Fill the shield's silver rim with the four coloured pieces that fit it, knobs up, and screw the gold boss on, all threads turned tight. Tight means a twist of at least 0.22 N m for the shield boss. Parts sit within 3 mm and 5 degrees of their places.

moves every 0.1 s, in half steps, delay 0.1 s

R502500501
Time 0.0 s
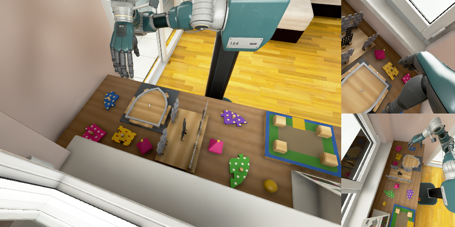C557 R460599371500600501489501401096t515488623i521606624m504606625r487607622l472604602e453605454

hold
Ri501500500r500489501l500498501
Ri502500500m501500500r500458494l502476507
R503498499m502500500r502436467l506446496
Rm502500500r503447447l507438468
Ri501500500r502475452l504460454
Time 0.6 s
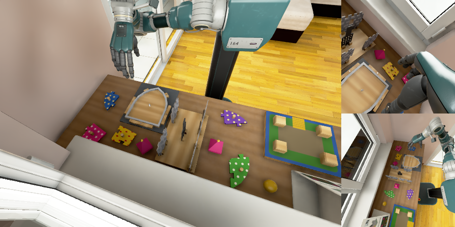C557 R460599371500600501489501401096t515488623i523605624m505606625r488565615l474579609e453605454

hold
Rl501500485
Rr500500498l501500497
Rl501500498 B498505500
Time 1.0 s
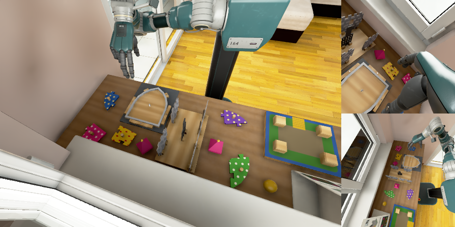C557 R460599371500600501489501401096t515488623i524605624m506606625r490540567l478539563e453605454

B492516500
Rl500500498 B485531500
Rl500500498 B479543500
B477548500
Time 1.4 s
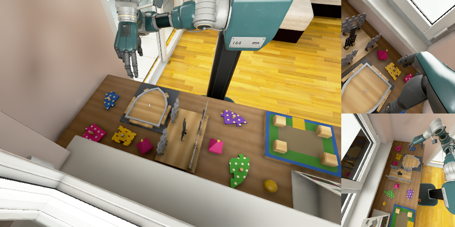C557 R466599373500600501489501401096t515488623i524605624m506606625r490540567l479539562e459605456

B478544500
B483533500
B491518500
hold
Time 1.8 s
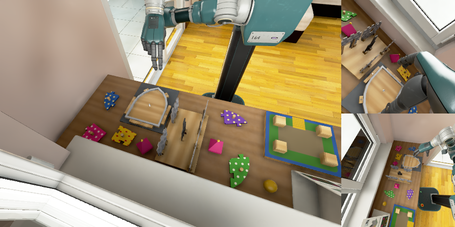C557 R487598380499600501489501401096t515488623i524605624m506606625r490540567l478539560e479605463

hold
hold
hold
hold
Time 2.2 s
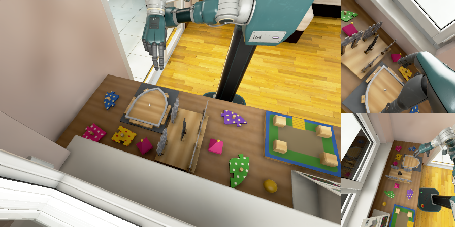C557 R486599380500600501489501401096t515488623i524605624m506606625r490540567l478539560e480606463

hold
hold
hold
hold
R502500496
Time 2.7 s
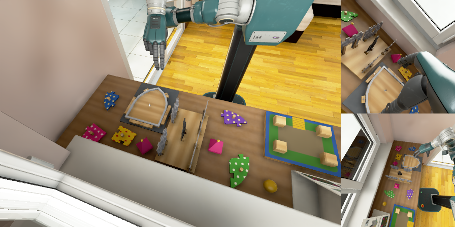C557 R487599380500600501489501401096t515488623i524605624m506606625r490540567l478539560e480605463

R501502492499498497500
R502502486498496495500e499508493
R500504480498496495500e498510486
R498506475498494495500e497510483
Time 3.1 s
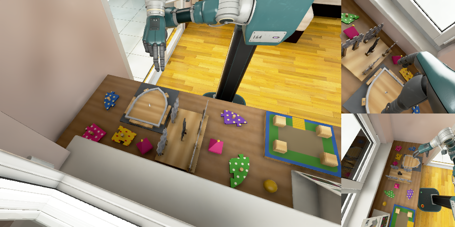C557 R487599378502600500490500400096t515488623i524605624m506606625r490540567l478539560e479606462

R499508469497494492500e496510480
R498508464496492489500e495510476
R499510458496492489500e494510473
R499512453496492489500e493508471
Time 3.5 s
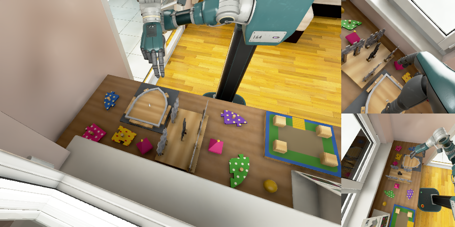C557 R486601371509600498496499400096t515488623i524605624m506606625r490540567l478539560e478607457

R498512451496492489500e493508466
R497514448495490491500e494508464
R497516444497490492500e492504464
R498518442497492492500e493504462
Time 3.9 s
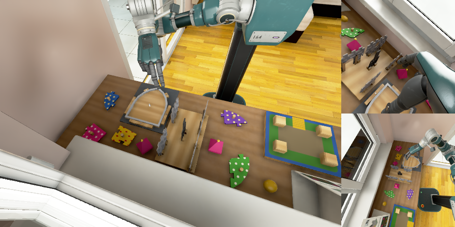C557 R486603362516599497501497400096t515488623i524605624m506606625r490540567l478539560e476608450

R496516441497494492500e493500462
R492518439496494494500e493496462
R489520440497494497500e493492462
R487522441499496497500e493492462
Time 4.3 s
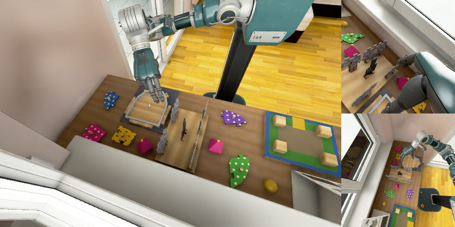C557 R484608347522598497508495400096t515488623i524605624m506606625r490540567l478539560e474607442

R483522444e494488464
R479524449e495488467
R473524453498500504500e495486472
R467524457500502504500e495484472
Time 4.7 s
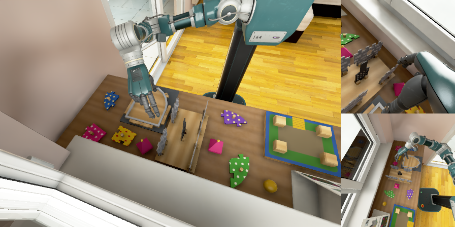C557 R480613335523597497509495401096t515488623i524605624m506606625r490540567l478539560e473603434

R463522461499504506500e495480476
R457522468501506507500e496478480
R452522474500506509500e496478485
R447520481500508509500e496478489
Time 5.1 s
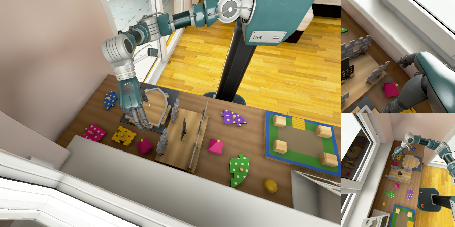C557 R471618327519598498507497400096t515488623i524605624m506606625r490540567l478539560e472599429

R445520486500510511500e495474491
R442518494501510512500e497480492
R441516500501510512500e497480497
R442514502502510510500e497478497
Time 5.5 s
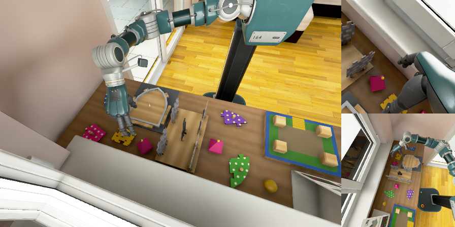C557 R458623325512599498500498400096t515488623i524605624m506606625r490540567l478539560e471594427

R445512506502510510500e498480499
R448508509500510509500e498486499
R453510512500508509500e499490502
R457508513500508509500e498492499
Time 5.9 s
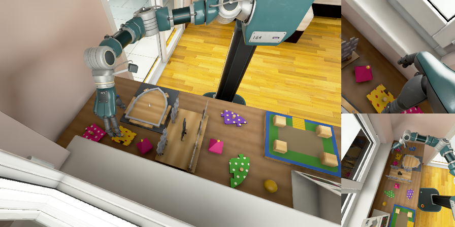C557 R446626326506600499493499400096t515488623i524605624m506606625r490540567l478539560e470590427

R464504512501506507500e500494500
R471502511502506505500e500494500
R479502508500504504500
R488500508
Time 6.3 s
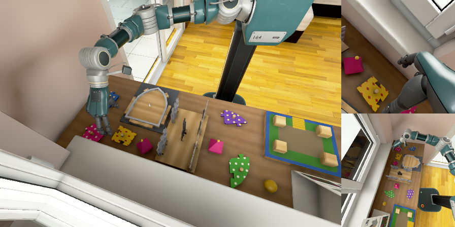C557 R438627328501600500489500401096t515488623i524605624m506606625r490540567l478539560e470588427

R496500505
hold
hold
hold
hold
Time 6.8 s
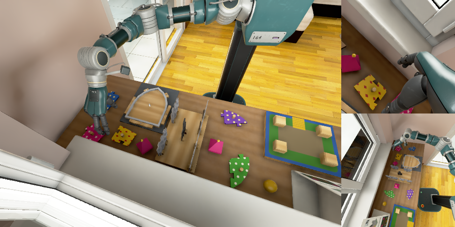C557 R437627328501600500489500401096t515488623i524605624m506606625r490540567l478539560e470587428

hold
R505498504
hold
R503496503
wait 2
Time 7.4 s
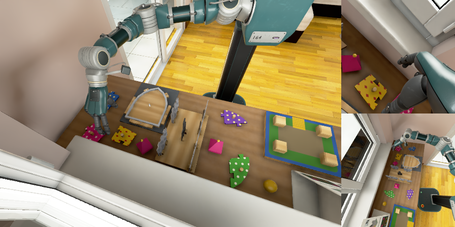C557 R437627329501600500489500401096t515488623i524605624m506606625r490540567l478539560e470587428

R502512501t500502501i500495501m500498500
R502528501t500507501i500489501m500492500
R503548503502502501500t500511501i500486501m500488500
R503562503t500512501i500488500m500488500
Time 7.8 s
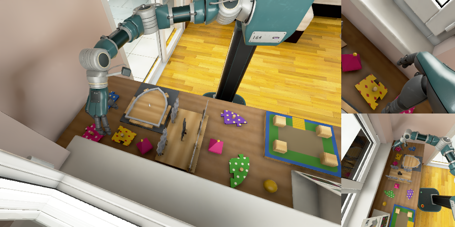C557 R437630328501600500489500401096t515490624i524600625m506604625r490540567l478539560e470587428

R502570501499500502500t500513500i500489500m500488500
R502570501499500502500t500512500i500489500m500488500
R501562503t500512500i500489500m500488500
R503550503t500512500i500489500m500488500
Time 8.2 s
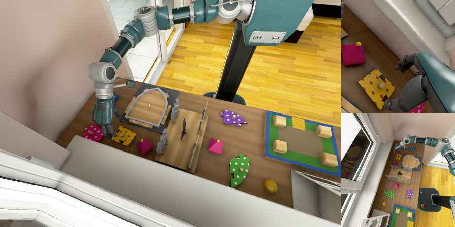C557 R437644329500600500488500401066t515506624i524584626m506588625r490540567l478539560e470590428

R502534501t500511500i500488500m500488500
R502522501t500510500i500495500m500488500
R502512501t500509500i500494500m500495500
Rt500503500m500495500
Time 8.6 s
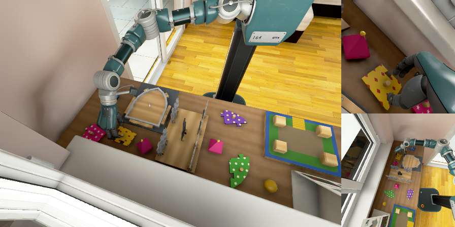C557 R437653328500600500488500401038t515519624i524571626m506573625r490540567l478539560e470592427

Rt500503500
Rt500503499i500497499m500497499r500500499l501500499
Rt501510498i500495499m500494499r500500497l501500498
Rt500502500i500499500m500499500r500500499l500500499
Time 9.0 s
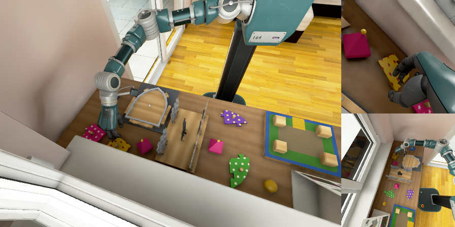C557 R437654329500600500488500401029t515524624i524568625m506568625r490540566l478539560e470592427

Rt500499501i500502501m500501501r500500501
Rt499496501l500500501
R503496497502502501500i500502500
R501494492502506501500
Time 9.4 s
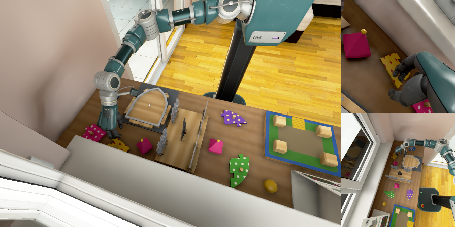C557 R437653328500600500488500401026t515527624i524567626m506567625r490540566l478539559e470592427

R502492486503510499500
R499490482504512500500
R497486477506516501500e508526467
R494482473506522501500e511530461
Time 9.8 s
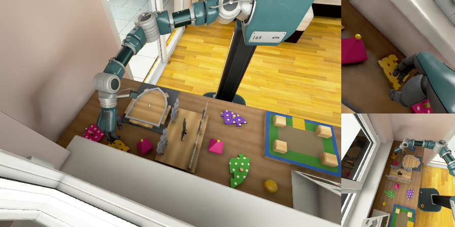C557 R436652326500600503482503402028t515525624i524568625m506568626r490540566l478539560e471594424

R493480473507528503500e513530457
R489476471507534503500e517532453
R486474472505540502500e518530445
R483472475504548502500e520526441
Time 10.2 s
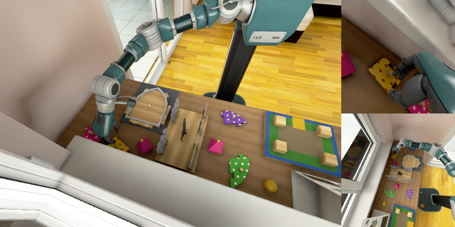C557 R434648320500600508463507407028t515525624i524568625m506568626r490540566l478539560e473600415

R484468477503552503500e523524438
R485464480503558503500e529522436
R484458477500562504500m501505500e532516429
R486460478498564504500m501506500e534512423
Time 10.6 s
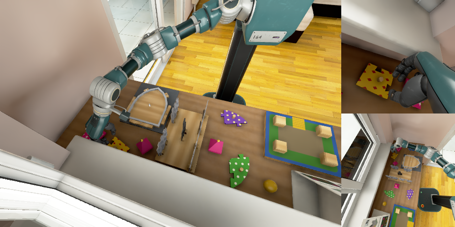C557 R430643317503599511431509428024t515525624i523564625m506564625r490540566l478539560e478605405

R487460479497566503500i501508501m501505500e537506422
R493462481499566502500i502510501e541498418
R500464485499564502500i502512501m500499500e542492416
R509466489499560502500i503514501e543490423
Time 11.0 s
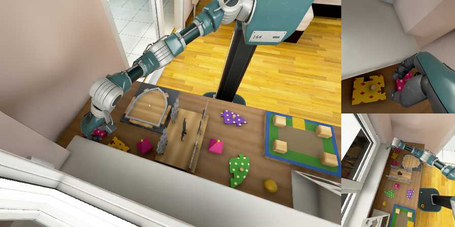C557 R428636315504600505405506469025t515525624i522561624m507570625r490540566l478539560e484609393

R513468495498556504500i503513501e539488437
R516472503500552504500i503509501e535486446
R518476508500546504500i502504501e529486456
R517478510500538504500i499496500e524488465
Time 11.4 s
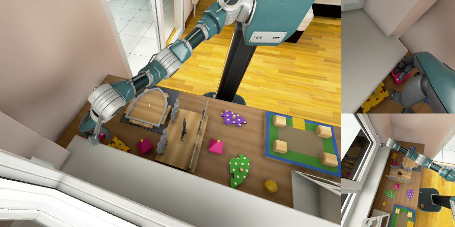C557 R430631313504600501401503510031t515525624i525575625m507568625r490540566l478539560e492608380

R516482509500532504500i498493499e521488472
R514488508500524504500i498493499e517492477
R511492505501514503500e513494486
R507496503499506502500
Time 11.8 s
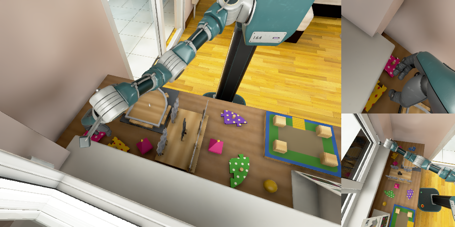C557 R433628314501600500406501534029t515525624i524570625m507568625r490540566l478539560e496607375

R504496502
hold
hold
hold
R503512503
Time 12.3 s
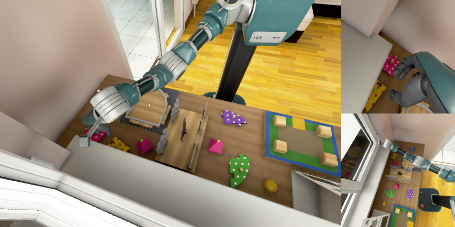C557 R433627315500600500407500537028t515525624i524568625m507568625r490540566l478539560e496607374

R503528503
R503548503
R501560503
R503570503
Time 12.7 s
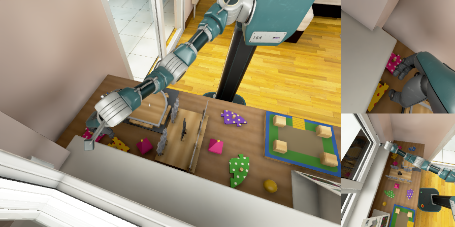C557 R433635315500600500407500537028t515525624i524568625m507568625r490540566l478539560e497610375

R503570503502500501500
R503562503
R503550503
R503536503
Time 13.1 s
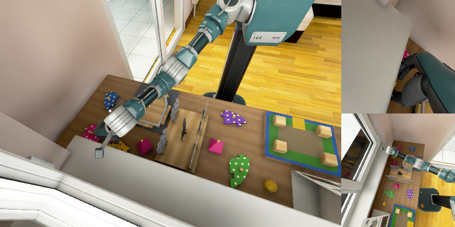C557 R433649315500600501407500537028t515525624i524568625m507568625r490540566l478539560e498616377

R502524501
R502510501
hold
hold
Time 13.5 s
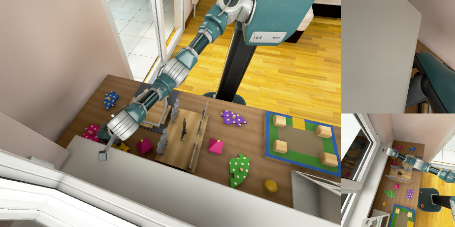C557 R433653315500600501407500537028t515525624i524568625m507568625r490540566l478539560e499618377

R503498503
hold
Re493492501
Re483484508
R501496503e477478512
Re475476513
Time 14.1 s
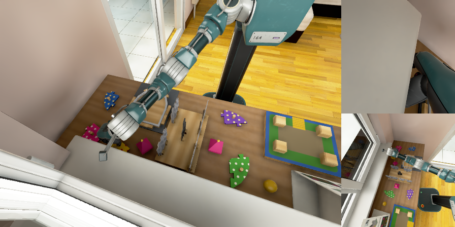C557 R433654315500600501407500537028t515525624i524568625m507568625r490540566l478539560e498617379

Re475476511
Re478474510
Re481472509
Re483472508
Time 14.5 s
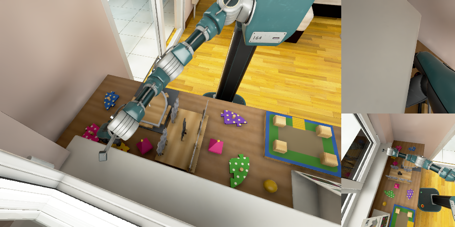C557 R433654315500600501407499537028t515525624i524568625m507568625r490540566l478539560e492612382

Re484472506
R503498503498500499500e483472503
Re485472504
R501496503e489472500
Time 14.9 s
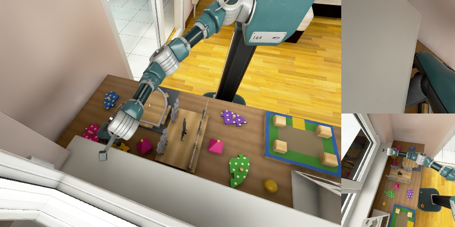C557 R433654315500600501407499537028t515525624i524568625m507568625r490540566l478539560e488607384

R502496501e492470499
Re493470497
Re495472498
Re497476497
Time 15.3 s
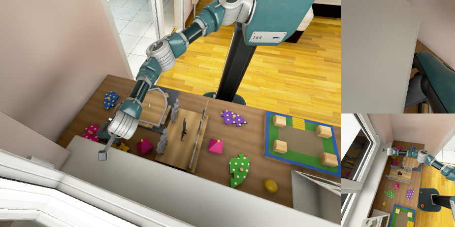C557 R433654315500600501407500537028t515525624i524568625m507568625r490540566l478539560e486601385

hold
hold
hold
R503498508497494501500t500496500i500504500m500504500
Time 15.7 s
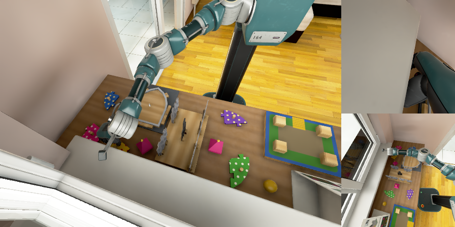C557 R433653315500600500407500537028t515525624i524568625m507568625r490540566l478539560e485597385

R503496517495484502500
R500496524489466504500
R501496527487448505500
R504496526488432508500
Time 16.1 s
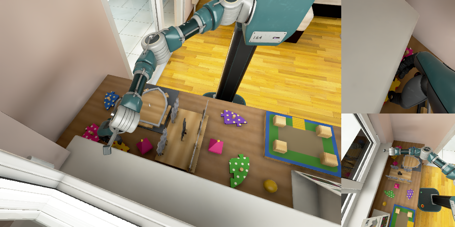C557 R433653317498600496403499525035t515522624i524572625m507572625r490540566l478539560e480597394

R505496522489420510500
R504496515492414514500
R502496510496412514500
R503498503501412513500
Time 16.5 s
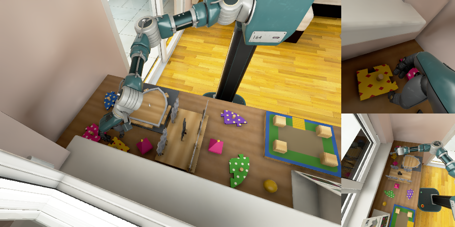C557 R433653321495599487404492471036t515521624i524572625m507572625r490540566l478539560e472593417

R502498501501414512500
R501498498501424512500
R499498497502434510500
R500498496502444510500
